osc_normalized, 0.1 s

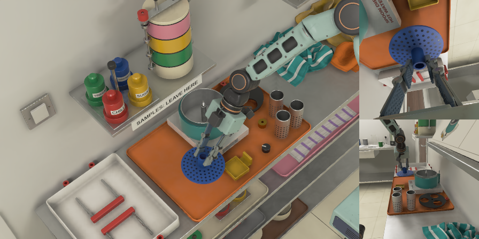R 503 240 134, 7 52 -85, -100 6 -5, 30. Base. Camera -203 831 1474, 50 -37 -78, -66 -75 -7

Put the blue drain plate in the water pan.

[0.032, -0.106, 0.102, 0.020, -0.030, -0.026, 0.63, 0.000, 0.000, 0.000]
